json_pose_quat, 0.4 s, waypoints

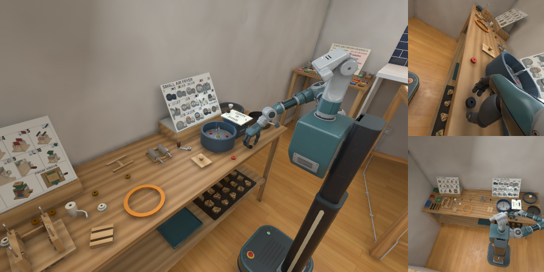R 414 -133 31, 1 0 -100, 34 94 1, 43, tips 15 18 124, 24 76 125, 6 76 125, -10 40 66, -22 39 60. Base. Camera -130 884 815, 57 -61 -55, -71 -71 5
{"arm": {"position": [0.414, -0.133, 0.031], "rotation": [0.005, 0.175, 0.985, 0.002], "gripper": 0.043, "thumb": [0.015, 0.018, 0.124], "index": [0.024, 0.076, 0.125], "middle": [0.006, 0.076, 0.125], "ring": [-0.010, 0.040, 0.066], "little": [-0.022, 0.039, 0.060]}, "base": [0.000, 0.000, 0.000]}

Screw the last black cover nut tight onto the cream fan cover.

{"arm": {"position": [0.414, -0.133, 0.017], "gripper": 0.044, "thumb": [0.015, 0.017, 0.124], "little": [-0.021, 0.039, 0.059]}}
